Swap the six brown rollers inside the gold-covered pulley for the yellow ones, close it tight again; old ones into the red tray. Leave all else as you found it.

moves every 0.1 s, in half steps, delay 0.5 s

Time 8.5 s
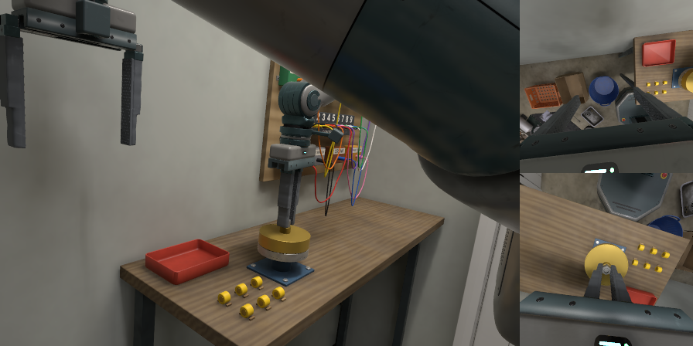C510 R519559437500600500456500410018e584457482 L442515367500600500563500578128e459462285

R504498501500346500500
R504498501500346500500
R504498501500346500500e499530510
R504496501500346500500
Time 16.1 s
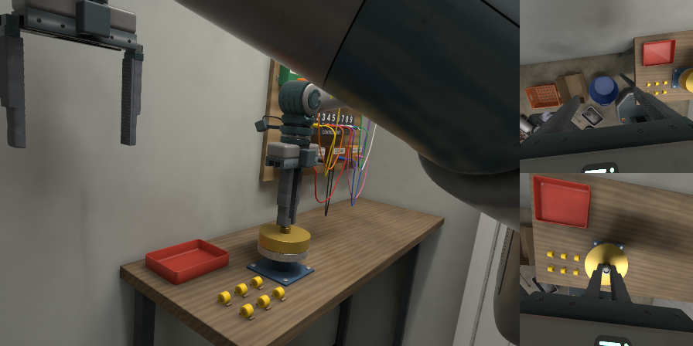C510 R519558437500600500556500583018e585476490 L442515367500600500563500578128e459462285

hold
hold
hold
R503496500500504500513
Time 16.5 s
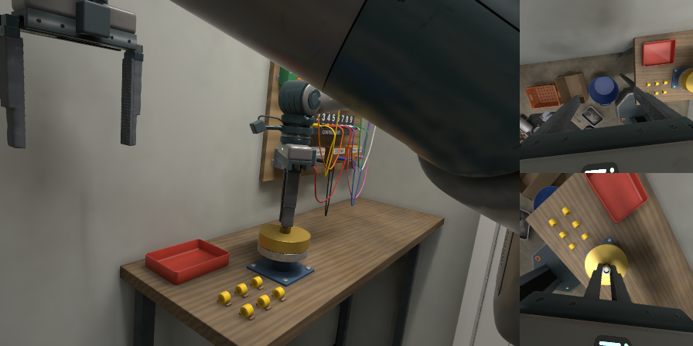C510 R519558437500600500481500598018e584480491 L442515367500600500563500578128e459462285

R503496500500514500500
R503498500500554500500
R503500500500596500500e500486497
R503500500500630500500
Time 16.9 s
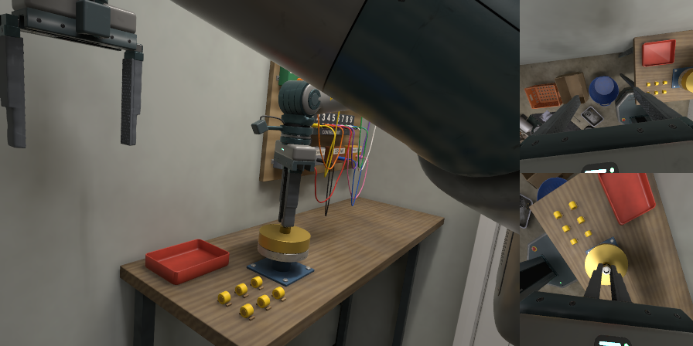C510 R519558437500600500476500597018e584480491 L442515367500600500563500578128e459462285

R503498500500646500500
R503498500500652500500e502474494
R503498500502654501500
R503498500502656501500
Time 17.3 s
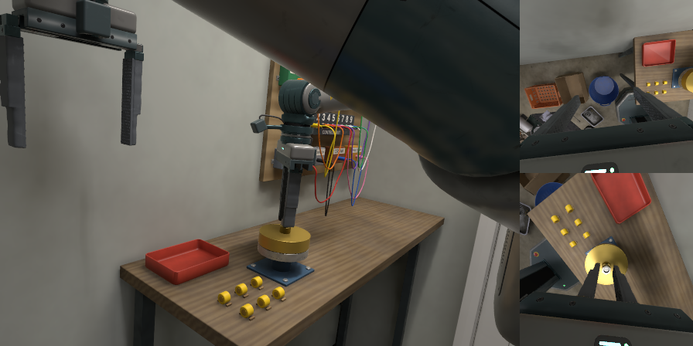C510 R519558437500600500497500600031e585480491 L442515367500600500563500578128e459462285

R503498500500660500500e499474492
R503498500499662502500
R502498501499662502500
R503498500499662502500e499470489
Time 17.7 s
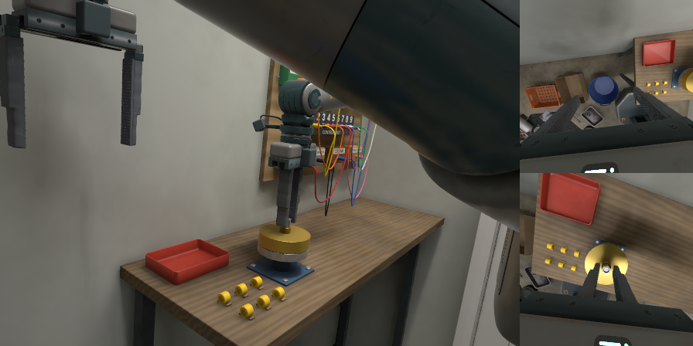C510 R519558437500600500569500572031e585475489 L442515367500600500563500578128e459462285

R503500500500662500500
R503498500500664500500
R503498500500664500500
R502498501502664501500e498468485
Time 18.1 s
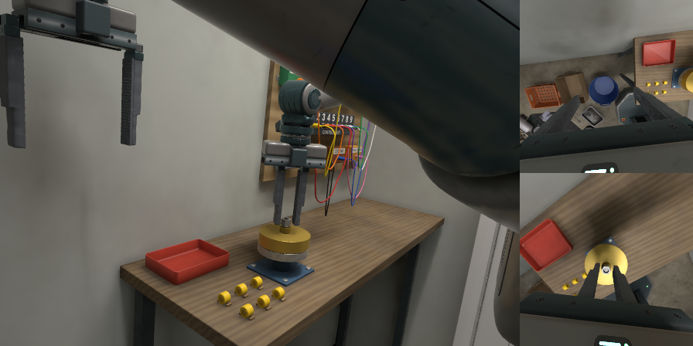C510 R519558438500600500600500494031e585471488 L442515367500600500563500578128e459462285

R502498501502662501500
R503500500500662500500e494462479
R501498498499662502500
R501498498499664502500
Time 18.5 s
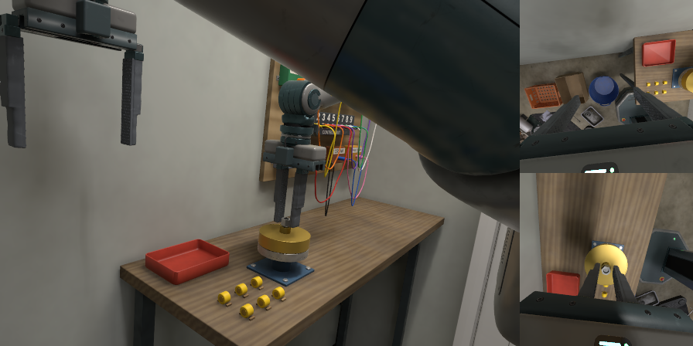C510 R519558437500600500559500420031e585466486 L442515367500600500563500578128e459462285

R503498500500664500500e494458473
R503498500500664500500
R503498500500662500500
R503498500502662501500
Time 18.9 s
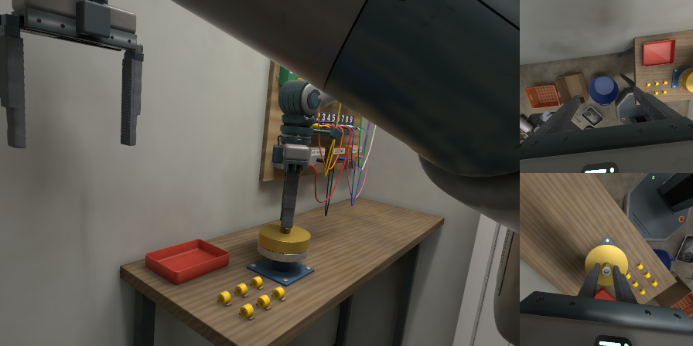C510 R519558437500600500477500403031e584460483 L442515367500600500563500578128e459462285

R503498500500660500500e489452461
R502498501500628500500
R502498501500582500469
R502498501500536500500
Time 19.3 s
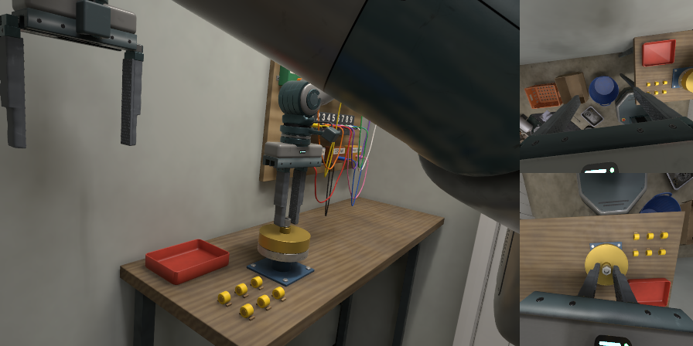C510 R519558437500600500410500456031e584453479 L442515367500600500563500578128e459462285

R503500500500506500500
R503500500500460500500
R503498500500410500500
R503498500500368500500
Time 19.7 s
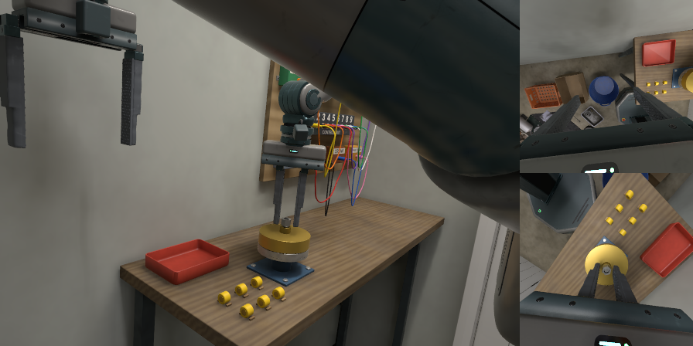C510 R519558437500600500404500527022e583446474 L442515367500600500563500578128e459462285

R503498500500346500500
R503498500500338500500e504552535
R503498500500336500500
R503498500500336500500
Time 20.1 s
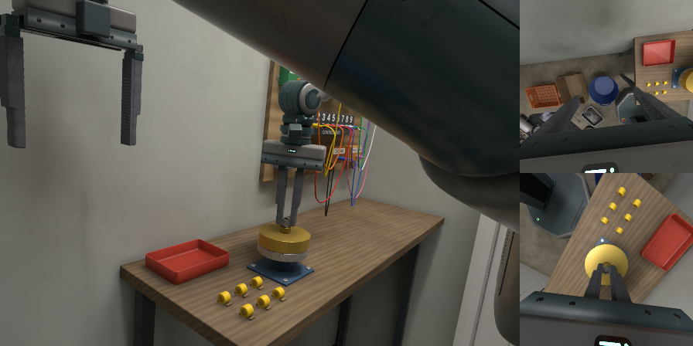C510 R519558437500600500401500516018e583448475 L442515367500600500563500578128e459462285

R503498500500336500500e502546525
R503498500500336500500
R503498500500338500500
R503498500500340500500e500540518
